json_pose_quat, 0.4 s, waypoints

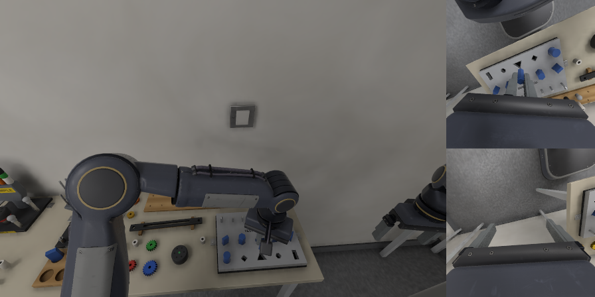R 268 -527 153, 0 0 -100, 19 98 0, 110. L 303 -148 128, 0 0 -100, 49 87 1, 13. Base. Camera 58 -10 659, 79 -7 -60, -9 -100 0
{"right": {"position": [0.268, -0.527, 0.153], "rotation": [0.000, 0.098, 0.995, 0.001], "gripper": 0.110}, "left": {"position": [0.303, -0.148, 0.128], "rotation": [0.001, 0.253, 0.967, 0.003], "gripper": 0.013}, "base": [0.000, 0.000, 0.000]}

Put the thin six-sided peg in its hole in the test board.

{"right": {"position": [0.268, -0.526, 0.152]}, "left": {"position": [0.302, -0.212, 0.095], "rotation": [0.002, 0.255, 0.967, 0.000], "gripper": 0.000}}
